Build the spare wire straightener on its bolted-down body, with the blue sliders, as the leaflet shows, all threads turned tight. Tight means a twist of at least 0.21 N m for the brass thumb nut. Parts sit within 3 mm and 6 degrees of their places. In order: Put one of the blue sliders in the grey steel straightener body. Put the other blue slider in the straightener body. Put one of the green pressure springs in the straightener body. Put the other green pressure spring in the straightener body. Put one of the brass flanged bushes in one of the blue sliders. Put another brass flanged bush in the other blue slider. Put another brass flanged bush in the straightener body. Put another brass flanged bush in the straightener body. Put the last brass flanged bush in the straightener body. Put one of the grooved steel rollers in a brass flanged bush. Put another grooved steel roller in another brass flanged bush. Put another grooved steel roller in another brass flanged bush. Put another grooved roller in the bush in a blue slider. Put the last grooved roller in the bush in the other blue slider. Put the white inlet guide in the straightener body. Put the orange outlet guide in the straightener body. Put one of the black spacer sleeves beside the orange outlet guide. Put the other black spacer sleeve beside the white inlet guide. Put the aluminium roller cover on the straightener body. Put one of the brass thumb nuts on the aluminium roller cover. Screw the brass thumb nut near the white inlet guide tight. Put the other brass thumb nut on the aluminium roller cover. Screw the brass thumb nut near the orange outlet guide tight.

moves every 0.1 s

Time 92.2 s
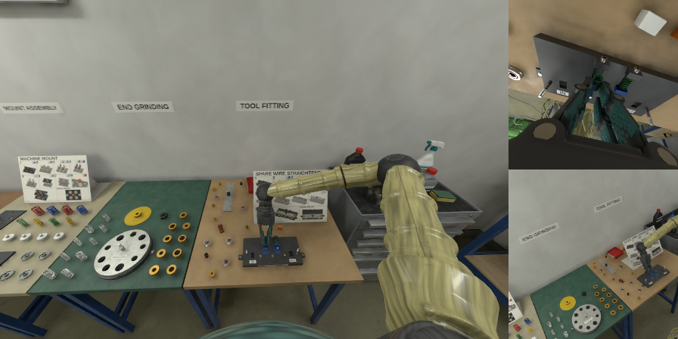C535 R514688368501590457600500504014e617583362 E483536

hold
hold
hold
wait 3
R499500500
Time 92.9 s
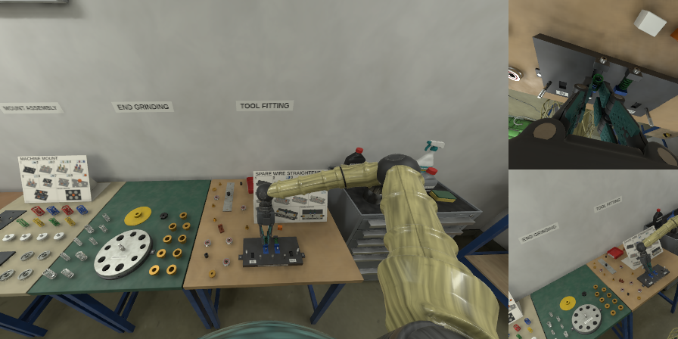C535 R514689368501590457600500504014e617584362 E483536

R498501501
R499502500
R500502499
R500502499
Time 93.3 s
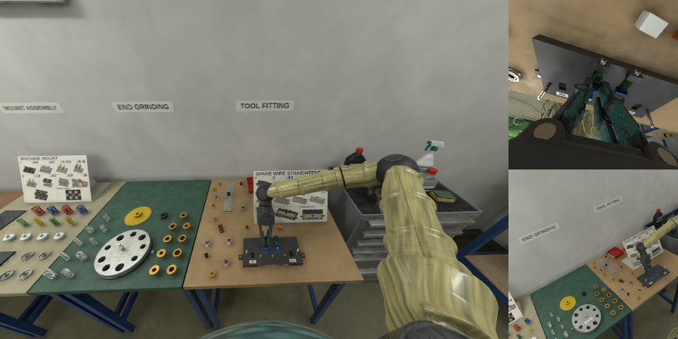C535 R514690368501590457600500504014e616584362 E483536

R499502499498500499500
R499502501495500499500
R499503502493500500500
R500504502492500500500
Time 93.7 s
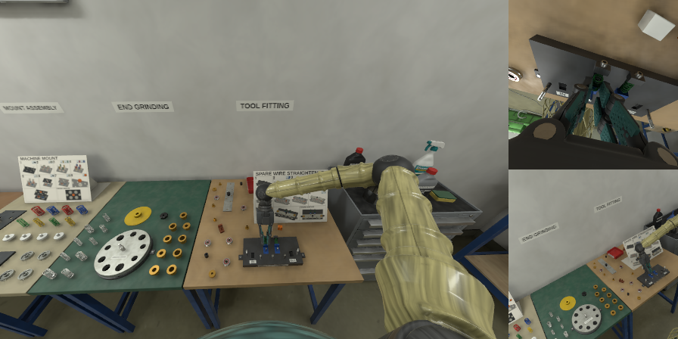C535 R513691369502587451600500504014e614585363 E483536

R500505501494500500500e495510502
R500505501497500500500
R499505500
R499505500
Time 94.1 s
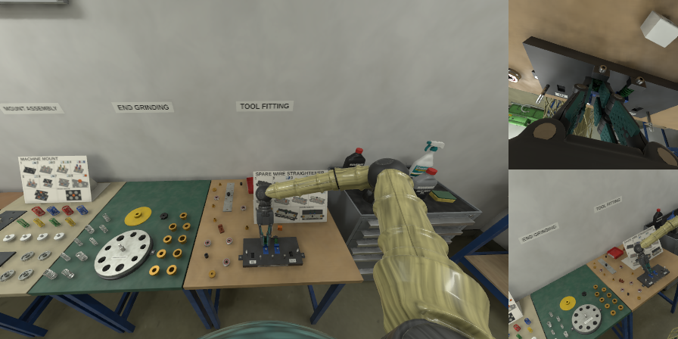C535 R513694369502584446600500504014e613589364 E483536

R499504500
hold
hold
R500500499500500500510
R500500499500500500505
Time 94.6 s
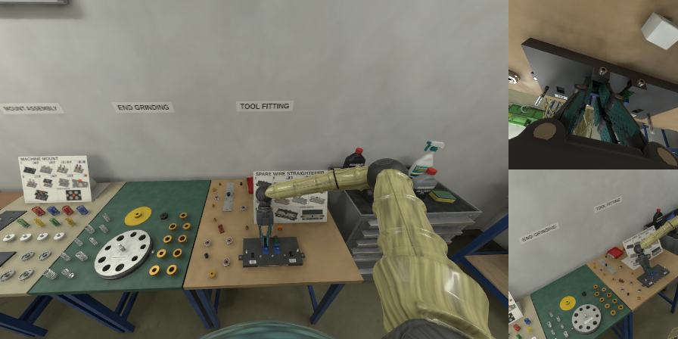C535 R513695369502584446600500504016e612589364 E483536

hold
R500501500
R499498500
R499493500
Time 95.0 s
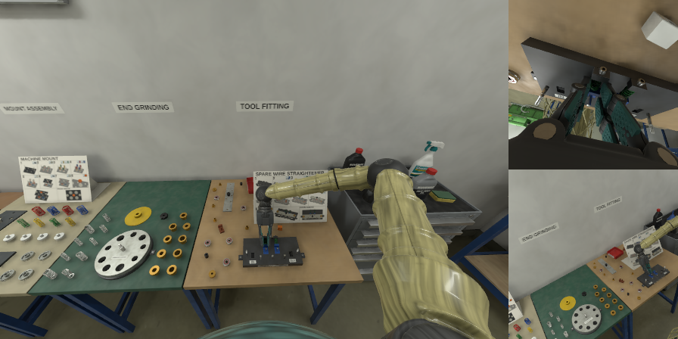C535 R513694369502584446600500504020e612589364 E483536

R498486501
R496479503502501500500e505490498
R491480507504503500500e501490500
R482489515507505500500e493492504
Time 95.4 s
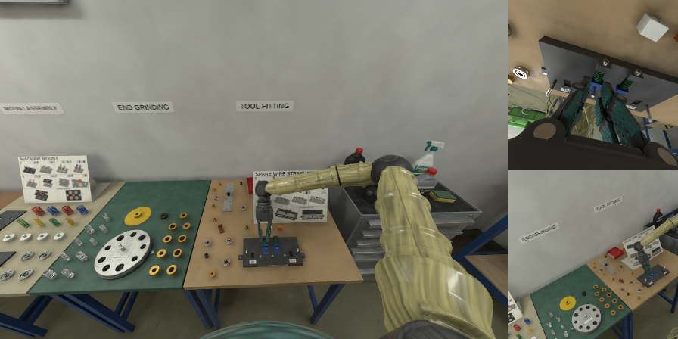C535 R511686371501586449600500502020e613584364 E483536

R473497523510508499511e485494508
R467502529513510499500
R466504530514510499500
R468502528514510499500e476495511
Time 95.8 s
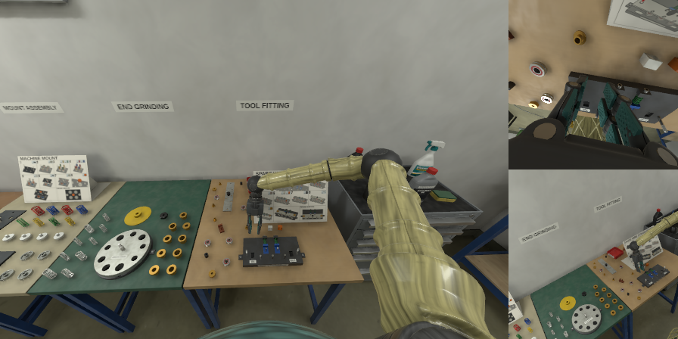C535 R500686381497592462600500490031e604581368 E483536

R473503522512508499500e480499509
R481503517509506499500e484499507
R488504512506504499500e489499505
R493506506503502500500
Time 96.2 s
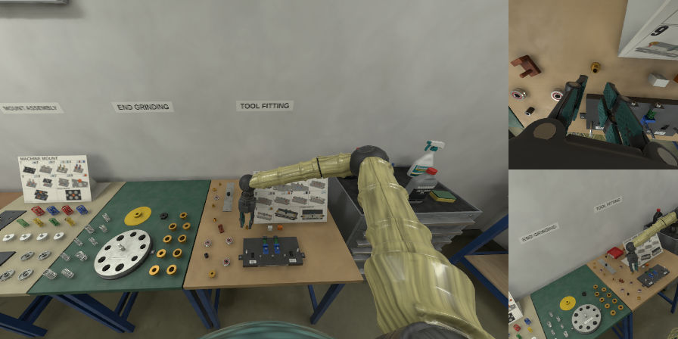C535 R490688391496597478598500479031e597581371 E483536

R497506502502501500500
R499504500
R500503499500500500500
hold
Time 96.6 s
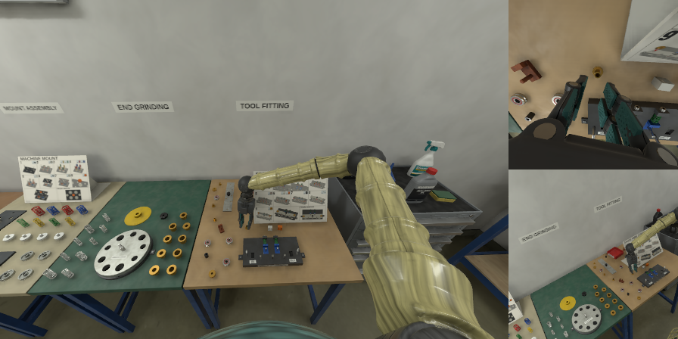C535 R489690391495598479598500478031e595581372 E483536

R500501500
hold
hold
R500500499
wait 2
R500503500
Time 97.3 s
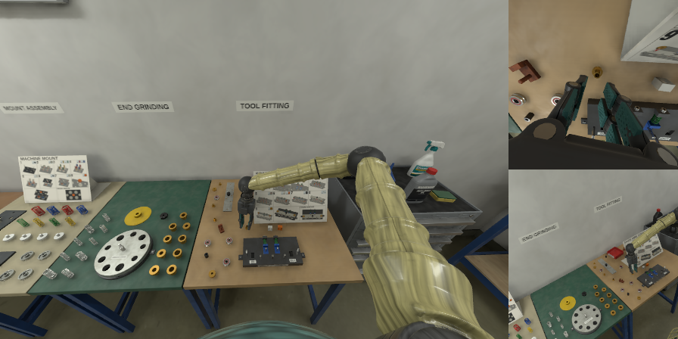C535 R489690391495598479598500478031e596581372 E483536

R500507501
R500511501
R500513501
R500513500e499510500
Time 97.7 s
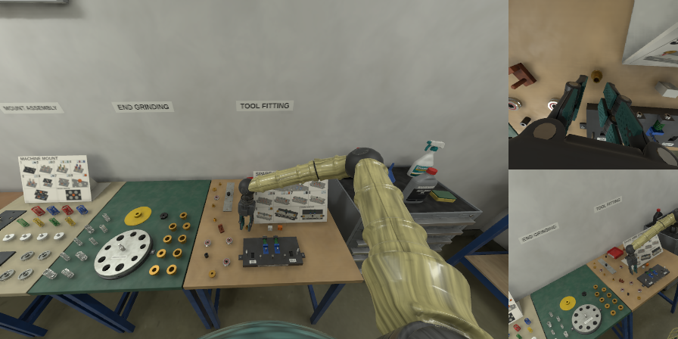C535 R489695392495598479598500478031e594583372 E483536

R500511499
R500508499
R499504500
R499502500
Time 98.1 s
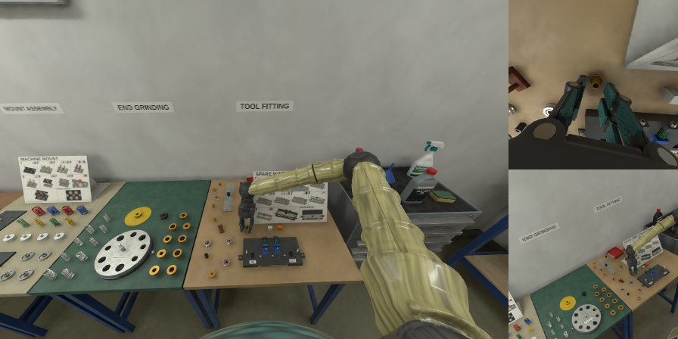C535 R489699392495598479598500478031e594587372 E483536

hold
R500500500500500500469
hold
hold
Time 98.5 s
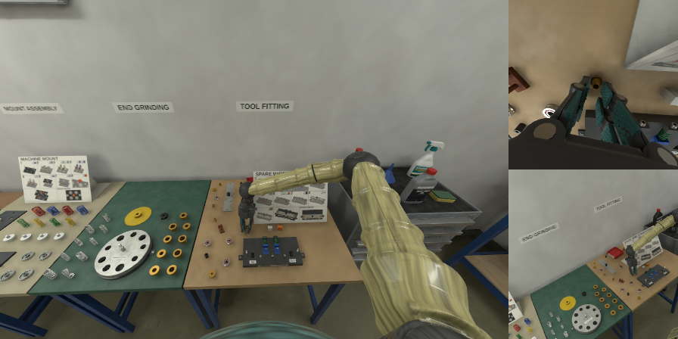C535 R489699392495598479598500478021e594587372 E483536

hold
hold
hold
R500495499
R500489499
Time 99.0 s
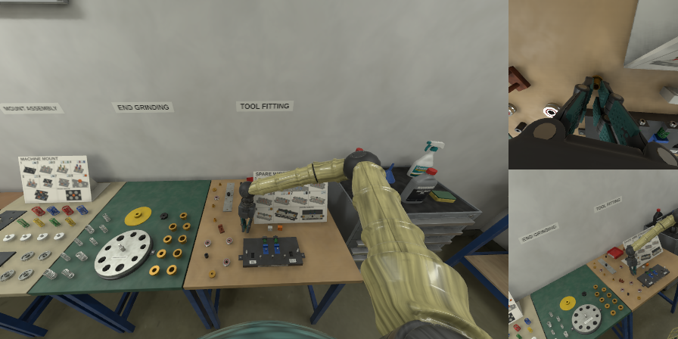C535 R489698392495598479598500478012e594586372 E483536

R502484496
R506482490500498500500
R513485481500496500500e519494493
R519489473500494500500
